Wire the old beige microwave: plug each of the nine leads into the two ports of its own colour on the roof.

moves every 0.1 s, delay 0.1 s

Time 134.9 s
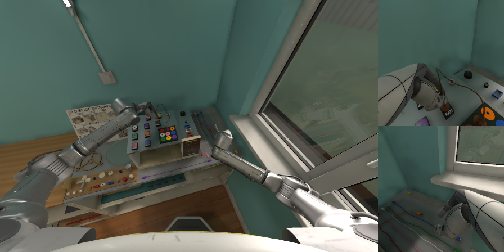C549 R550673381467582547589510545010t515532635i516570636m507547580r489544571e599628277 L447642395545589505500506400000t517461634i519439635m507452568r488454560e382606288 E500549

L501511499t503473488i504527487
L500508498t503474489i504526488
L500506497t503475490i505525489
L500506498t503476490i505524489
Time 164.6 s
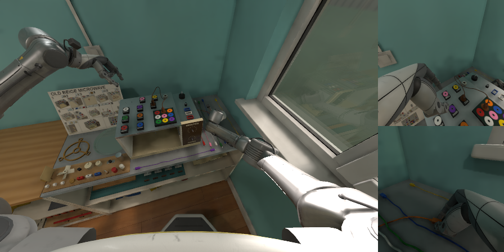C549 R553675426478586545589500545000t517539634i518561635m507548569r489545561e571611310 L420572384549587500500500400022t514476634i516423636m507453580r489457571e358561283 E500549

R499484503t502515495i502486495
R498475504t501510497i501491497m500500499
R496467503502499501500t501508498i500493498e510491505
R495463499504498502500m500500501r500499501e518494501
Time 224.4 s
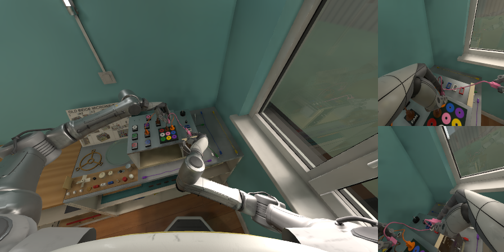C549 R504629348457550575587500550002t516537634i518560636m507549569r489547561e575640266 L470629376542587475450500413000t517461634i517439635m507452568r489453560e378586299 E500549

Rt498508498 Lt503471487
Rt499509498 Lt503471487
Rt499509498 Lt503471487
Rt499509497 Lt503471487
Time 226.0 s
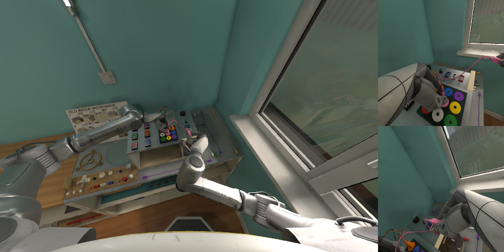C549 R503629349457550575587500550002t516537634i518560636m507549569r489547561e574640267 L467646371543588479450503414000t517461634i517439635m507452568r489453560e376594293 E500549

Rt498509497 L499506498t503471487
Rt498509497 Lt503471487
Rt498509498 Lt503471487
Rt498508498 Lt503471487
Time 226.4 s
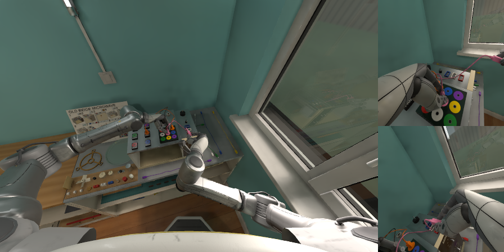C549 R503629349457550575587500550002t516537634i518560636m507549569r489547561e574640267 L467646372543588479450504414000t517461634i517439635m507452568r489453560e376594293 E500549

Rt498508498 L500505498t503471487
R501499499t498509497 Lt503471487
Rt498509497 Lt503471487
Rt498509497 L500506498t503471487
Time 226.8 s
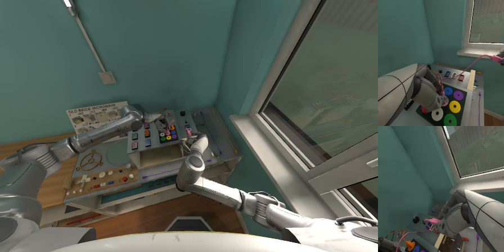C549 R504629349457550575587500550002t516537634i518560636m507549569r489547561e574640267 L467646372542588479450503414000t517461634i517439635m507452568r489453560e376594293 E500549

Rt498508498 L500507498t503471487
Rt498508498 L500507498t503471487
Rt498508498 Lt503471487
Rt498509497 Lt503471487
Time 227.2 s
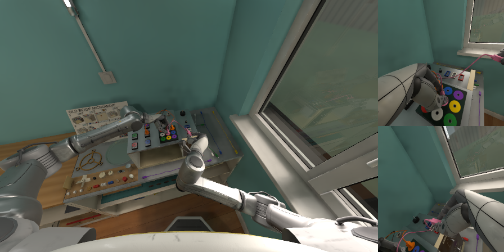C549 R504629349457550575587500550002t516537634i518560636m507549569r489547561e574640267 L467647372542588479450504414000t517461633i517439635m507452567r489453560e376595293 E500549

Rt498509497 Lt503471487
Rt498509497 Lt503471487
Rt498508498 L500507498t503471487
Rt498508498 L500509498t503471487
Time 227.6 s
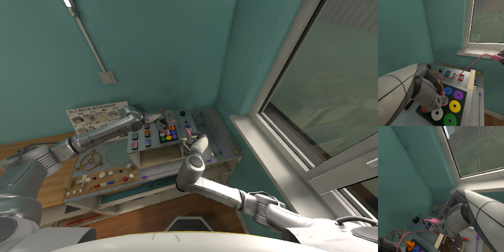C549 R504629349457550575587500550002t516537634i518560636m507549569r489547561e574640267 L467647372543588479450504414000t517461633i517439635m507452567r489453560e376595293 E500549

Rt498508498 L500511497t503471487
Rt498509497 L500513497t503471487
Rt499509497 Lt503471487
Rt498509497 Lt503471487
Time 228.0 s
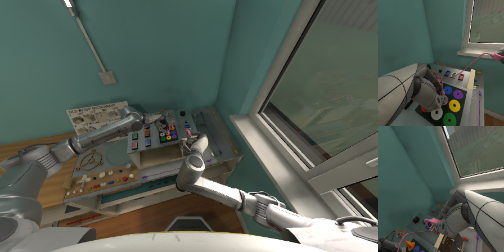C548 R503629349457550575587500550002t516537634i518560636m507549569r489547561e574640268 L467648372543588479450504413000t517460633i517439635m507452567r489453560e377596293 E500549

Rt498508498 L500506499t503471487
Rt498508498 L501502500t503471487
Rt498508498 L501499500t503471487
Rt499509497 L501497500t503471487
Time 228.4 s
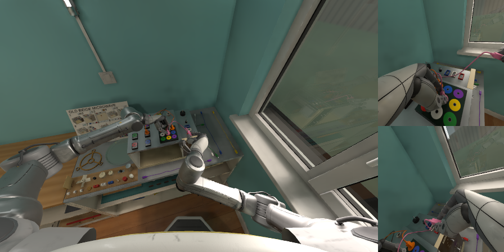C549 R504629349457550575587500550002t516537634i518560636m507549569r489547561e574640267 L467648372542588479450503413000t517461633i517439635m507452567r489453560e377595293 E500549

Rt499509497 L501496499t503471487
Rt499509497 L501496499500500500500t503471487
Rt498508498 Lt503471487
Rt498508498 Lt503471487
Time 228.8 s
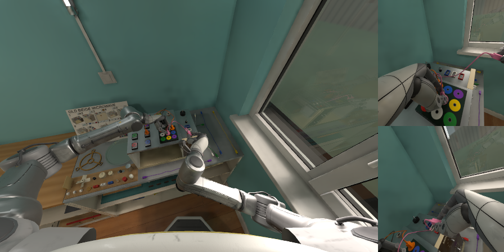C549 R504628348457550575587500550002t516537634i518560636m507549569r489547561e575640266 L467648371542588479450503413000t517461633i517439635m507452567r489453560e377595292 E500549

Rt498508498 Lt503471487i506530485
Rt499509497 L501497500t502477491i504524489m500500502r500501501
Rt499509497 L501498500t500494497i502506496m500501507r500502505
Rt499509497 L501499499t498511500i499489499m500503509r500504508
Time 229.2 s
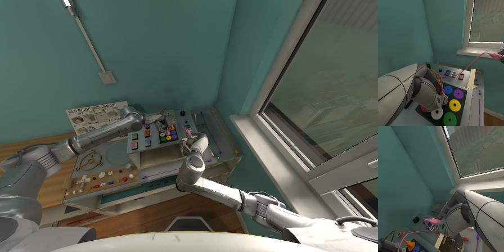C549 R504628348457550575587500550002t516537634i518560636m507549569r489547561e575640266 L467648371542588479450503413000t517461634i519439636m507452567r489454561e377595292 E500549

Rt498508498 Lt498515501i497484500m500499509r500501507
Rt498508498 Lt498516501i497482501m499499510r500501506
Rt498508498 Lt498509501i498491501m499498507r500500504
Rt499509498 L501496499t500502500i500498500m499499506
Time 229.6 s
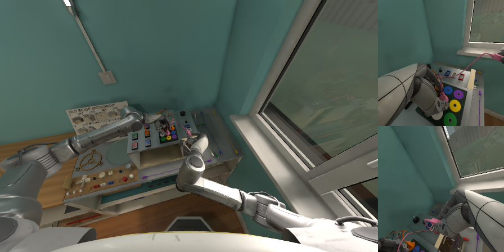C549 R504629348457550575587500550002t516537634i518560636m507549569r489547561e575640267 L467648371542588479450503413022t514476634i516422635m507453579r489456570e377595292 E500549

Rt499509497 L501489499i500502500m500499504
R500499499501500500500t499509497 L502479499
R499499499503501500500t499509497 L501471498m500500499
R496498498506502500500t498508498 L502468497498498500500
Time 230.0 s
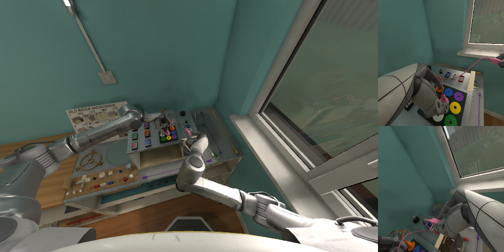C549 R503629348457549576587499550002t516537634i518560636m507549569r489547561e574640266 L467642371542588479450503413022t514476634i516423635m507453584r489456571e375591293 E500549

R493498497509503500500t498508498 L502471496496496500500m500500498
R491498498512503499500t498508498 L503477493492494499500m500500498
R490498499513504499500t499509497e493499506 L505483490488491498500
R489498499513504499500t499509497 L506487489486489498500
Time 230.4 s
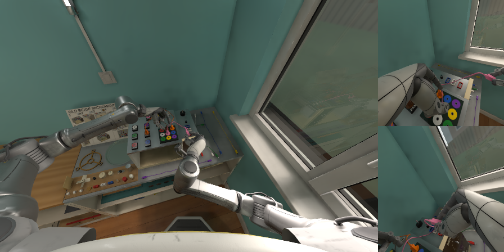C549 R500628349461538584589492545002t516537634i518560636m507549569r489547561e571640267 L468631369545586474457496410022t514476634i516423635m507453581r489456571e373588294 E500549

R490498499513504500500t499509497 L506488489486488499500
R492498499510503500500t498508498 L506488488485488498500
R495498498507502500500t498508498 L506488488485489498500
Rt498508498 L506489487486489498500
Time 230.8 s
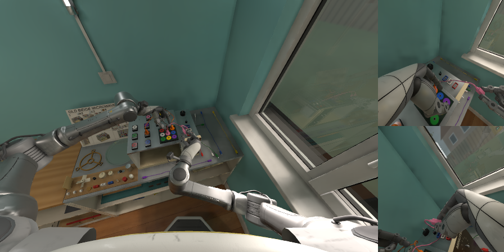C549 R496626349466524591591484538002t516537634i518560636m507549569r489547561e568640268 L470626364553578465473477407022t514476634i516423635m507453580r489456571e373586295 E500549

Rt499509497 L505489487486488499500
Rt499509497 L505489487485488499500
Rt499509497 L506489488485488498500
Rt498508498 L506489487485488498500
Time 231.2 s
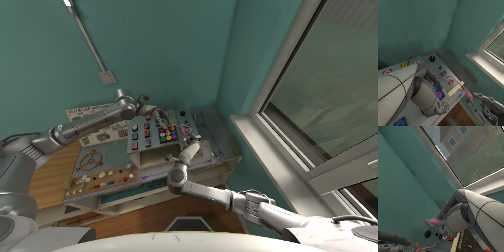C549 R496626349467523591591484537002t516537634i518560636m507549569r489547561e568640268 L473621359561568460488457410022t514476634i516423635m507453580r489456571e373585295 E500549

Rt498508498 L506489487485489498500e500493504
Rt498508498 L508493490486489498500
R501500499t499509498 L510498493486489499500
Rt499509497 L514505497486489499500
